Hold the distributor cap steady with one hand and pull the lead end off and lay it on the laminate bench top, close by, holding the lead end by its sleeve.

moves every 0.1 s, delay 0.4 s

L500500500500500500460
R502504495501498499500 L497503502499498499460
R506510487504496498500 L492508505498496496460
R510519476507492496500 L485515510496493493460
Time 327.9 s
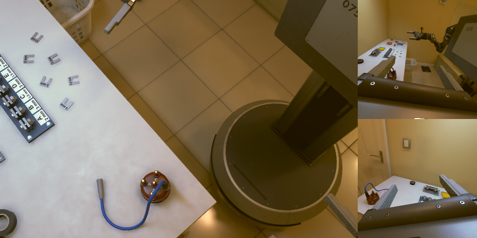C569 R448660368445507417421466550110e524688464 L545657266446507584584504554110e646671208

R514527467510489495500 L478522513494489490460
R516532462511487494500 L474526515493487489460
R518533461512486493500 L473526515493487488470
R519533461512486493500 L474526514493487488500
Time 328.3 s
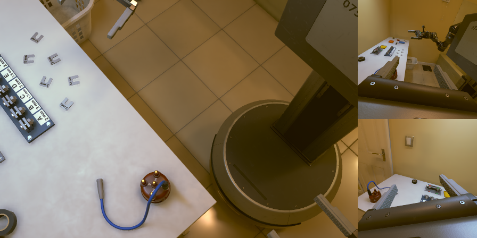C569 R449663365448511415418466546110e522687464 L543659268443511581582502557083e645671208

R519533461513486493500 L475527514492486488500
R518533462513486493500 L475528514492486488500
R518533463512486493500 L475527514492486488500
R518533463512486493500 L475528513492486488500
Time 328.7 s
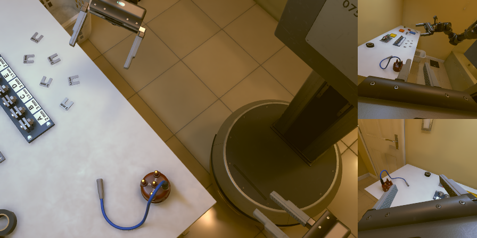C569 R457678347469531410408469522110e504679461 L531671274432530567569495572032e632674208

R518533464512486493500 L475528513493487488500
R519533463512486493500 L474529513493487488500
R520534462512486493500 L474529512492487488500
R520535462512486494500 L474530512492486488500e440479517
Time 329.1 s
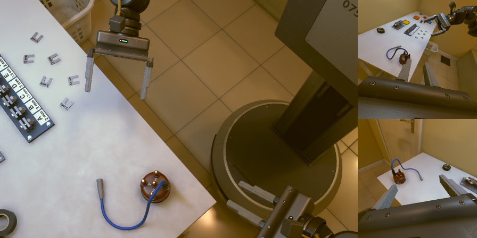C569 R464690333487546412403475501110e490674453 L522681280427546551554493584032e619675210

R520536462512486494500 L473532513493486487500e440467517
R519533465511488494500e485506444 L473533511493488488500e446468519
R516529470509490495500e488502453 L475531508494490490500e455474521
R512524477506493497500 L480526506496492493500e468484518
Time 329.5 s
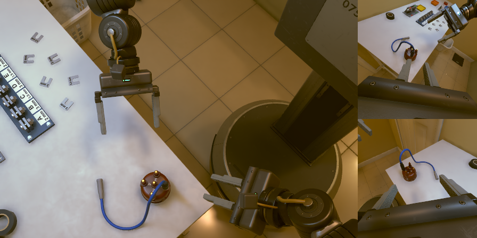C569 R471704318509561421403487479110e477680432 L511693285429562532537495593032e596673215

R509517483504496499500 L485519504497495496500
R506510490 L491512503
R503504496
L500501500
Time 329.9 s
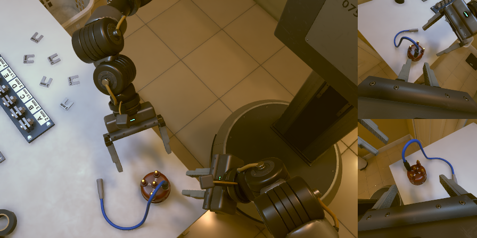C569 R478719303527570434408499461110e471685406 L499707289436576514520499598032e572661225

R500500500
R500500500
R500501499500500499490 L499501500
R502506494 L495506501
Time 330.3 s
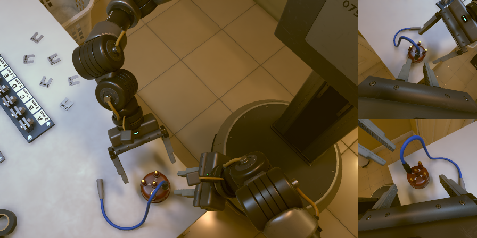C569 R480721300528571435408500460110e471686403 L497710290437577511518500598032e570662227

R504512489500501500500 L489512502
R507517485 L484518502500501500500
R507518483 L483520502
R506517485 L485518502
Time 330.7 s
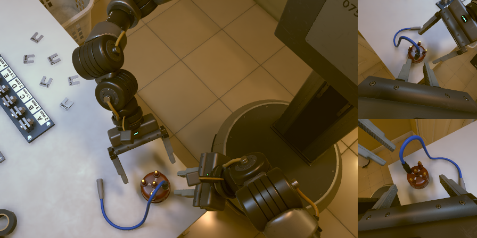C569 R480722299529571435408500460101e471686402 L496711290437577512518500598032e570663228

R505513488 L489514502
R504509492500501500500 L492510502
R503505495 L495506501
R501502497
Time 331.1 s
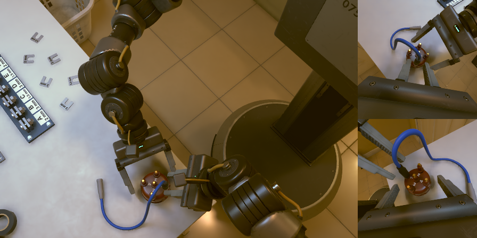C569 R482729293528571435408500461100e474690397 L490719291437577512519500598032e569668231

hold
L500500500
R500499500500500500460
R500500501500500500460
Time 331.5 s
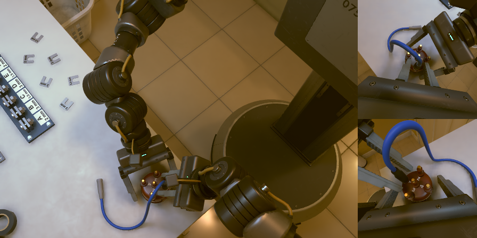C569 R484732290527571435408500461100e475692395 L487722292437577512519500598032e569670232

R500500500500500500460
R500500500500500500460
R500499500500500500460
R500499500500500500490
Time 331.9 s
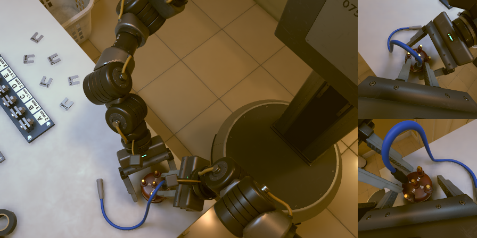C569 R484732290527571435408500461085e475692394 L487722292437577512519500598032e569670232

R500499500500500500490 L500500500500500500468
R500500500500500500490
hold
hold
hold
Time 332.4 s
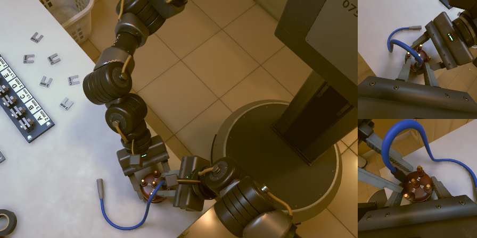C569 R484732290527571435408500461069e475692394 L487722292437577512519500598032e569670232

hold
hold
hold
R501502500 L501498501
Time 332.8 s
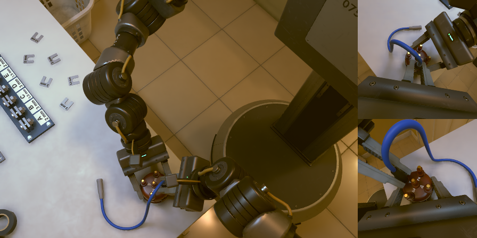C569 R483732290527571435408500461069e475692394 L487722292437577512519500598016e569670232

R501504500 L501497501
R500506500 L500495501
R500507500 L500494501
R500508500 L500492501
L500491501501501501500
L500489501
R499509501 L500488501
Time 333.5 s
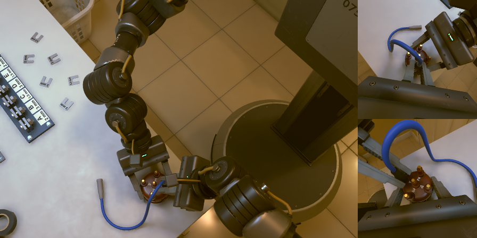C569 R484732290528570434408500461069e475692395 L487722292437577511519501598016e569669233

L500486501
R499508502 L500484502
R499506502 L500480501
R500503501 L500482501
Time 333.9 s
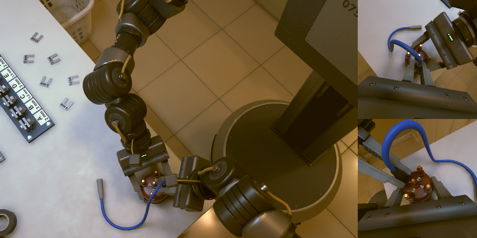C569 R484732290529569434408501461069e475692395 L487721291438577512519500598016e569669233

R500501500 L499487499
R500500500 L499490500
L500493500
hold
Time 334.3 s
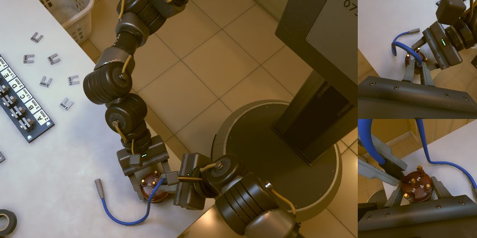C569 R484732290527570434408500461069e475692395 L488715292437576513520500598016e568666232

hold
hold
L502498491500499503500
L503497483500498507500
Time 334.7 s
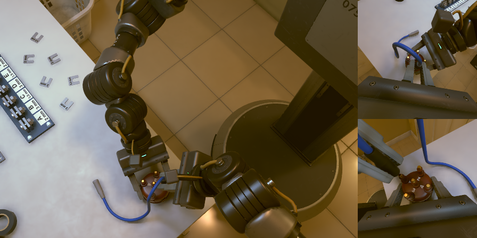C569 R483732290527571435408500462069e475692394 L487712292437576513520500598016e567663232

L505503476501497511500
L505512474501497513500
L505521475501496514500
L504526481500496514500
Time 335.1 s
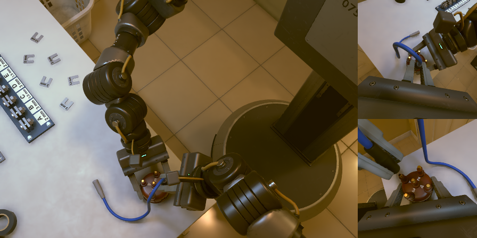C569 R483732290527570435408500461069e475692395 L488712289434574512518501598016e570665229

L504530486500496514500
L503531490500496514500
L503527493500496513500
L502522496500497512500
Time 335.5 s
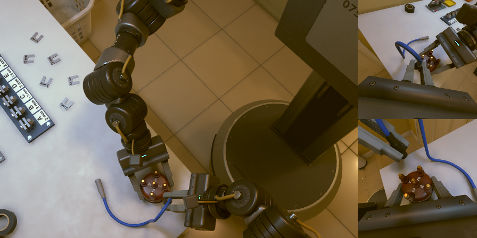C569 R484732290527571435408500461069e475692395 L489719279421561509513502599016e588678223

L501515498500498509500
L501510499500498505500
L501505500
hold
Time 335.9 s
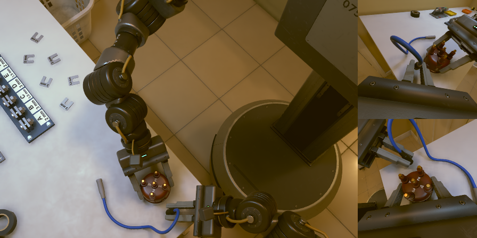C569 R484732290527571435408500461069e475692394 L490730276412547505508504600016e599691226

hold
hold
R500500500500500500515 L500500500500500500510
L500500500500500500508
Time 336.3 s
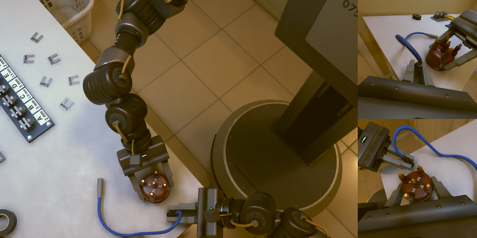C569 R484732290527571435408500461069e475692394 L491733276410543504506504600016e601694229

hold
hold
hold
hold
hold
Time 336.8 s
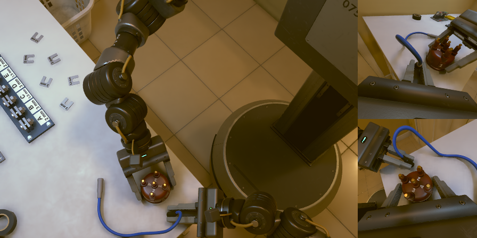C569 R484732290527571435408500461084e475692395 L491733276410543504506504600016e601694229

hold
R499495503500500500526 L505499500500500499508
R497488509 L515498500500500496500
R493479516 L527497499499500492500
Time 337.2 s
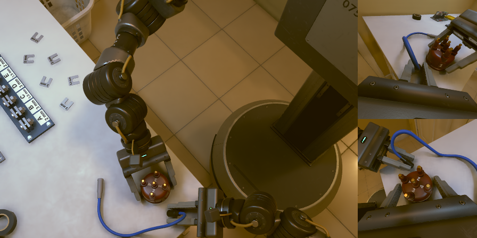C569 R484732290527571435408500461084e475692395 L491733276410543504506504600024e601694229

R491472521 L536495499499500489500
R490469524 L540490498500500488500
R490468525e485474523 L539484499500500488500
R491470522e486474522 L533480499500500490500
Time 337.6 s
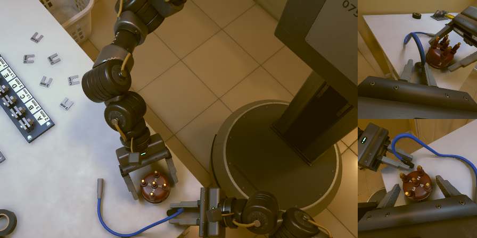C569 R483730292527571435408500461100e474691396 L493733276411545504506504600032e603694227

R492476518 L524479499500500492500
R495484512 L515484499500500495500
R498492506
L502500499
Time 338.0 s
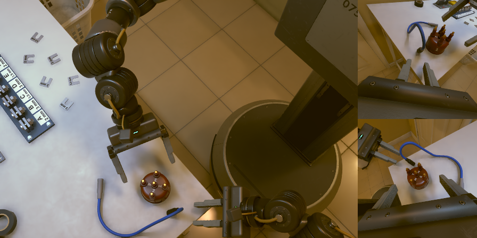C569 R479716302527571435408500462110e468680407 L511727276420560503507504600032e609685218

L500500499
hold
hold
hold
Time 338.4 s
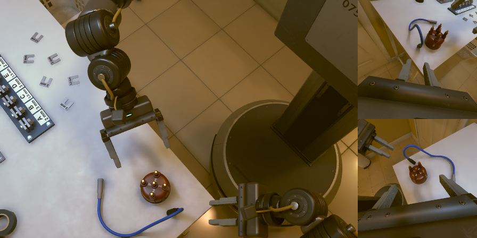C569 R477711307527571435408500462110e467677409 L516722275423564503507503600032e606679215

hold
hold
R500500500
hold
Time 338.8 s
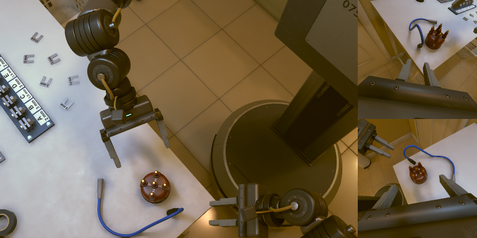C569 R477711307527571435408500461110e467677409 L516722275423564503507503600032e606679214

hold
hold
hold
hold
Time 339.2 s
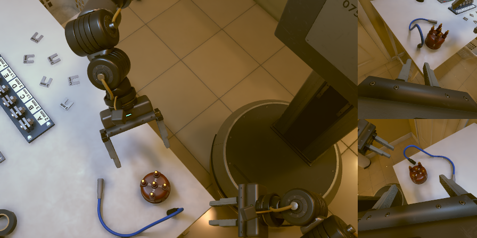C569 R477711307527571435408500461110e467677409 L516722275423564503507503600032e606679215

hold
hold
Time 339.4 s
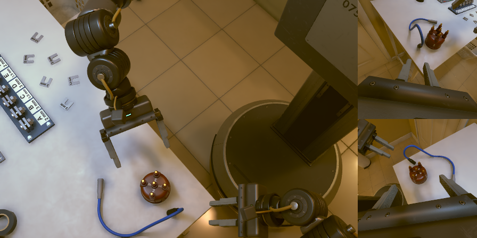C569 R477711307527571435408500461110e467677409 L516722275423564503507503600032e606679215

R500500500
done
